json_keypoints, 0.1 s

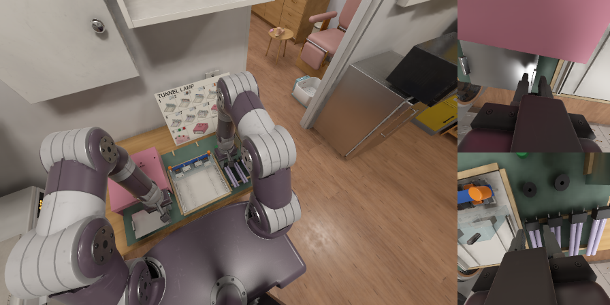R 391 -214 73, -1 1 -100, -1 -100 -1, 39. L 312 122 66, 0 0 -100, -1 -100 0, 23. Base. Camera 5 -32 829, 48 -25 -84, -45 -89 0
{"right": {"points": [392.7, -214.7, 192.9, 391.7, -184.4, 73.0, 390.8, -243.7, 72.7]}, "left": {"points": [311.9, 121.6, 185.7, 311.8, 100.7, 65.6, 312.1, 143.5, 65.8]}, "base": [0.0, 0.0, 0.000]}

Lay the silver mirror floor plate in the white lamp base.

{"left": {"points": [310.4, 121.5, 172.8, 310.4, 100.6, 52.7, 310.7, 143.3, 52.9]}, "base": [-0.1, 0.1, 0.000]}
